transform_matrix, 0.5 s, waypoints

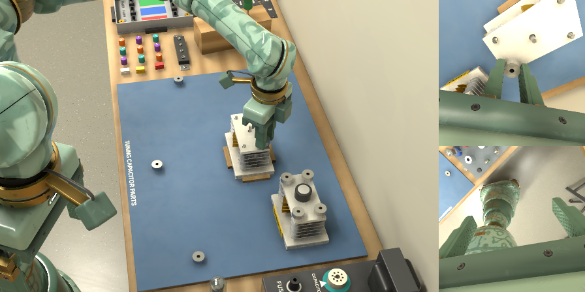R 385 -221 1308, 0 0 -100, 0 -100 0, 110. L 493 336 964, 0 0 -100, 27 96 0, 22. Base. Camera 663 -512 1864, -20 65 -73, 95 30 0
right matrix: 1.000 0.001 -0.005 0.385 0.001 -1.000 0.000 -0.221 -0.005 0.000 -1.000 1.308; gripper: 0.110
left matrix: -0.962 0.272 -0.001 0.493 0.272 0.962 -0.003 0.336 0.000 -0.003 -1.000 0.964; gripper: 0.022
base: 0.000 0.000 0.000

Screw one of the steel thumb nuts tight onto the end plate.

left matrix: -0.844 0.536 -0.003 0.494 0.536 0.844 -0.003 0.336 0.001 -0.004 -1.000 0.964; gripper: 0.037
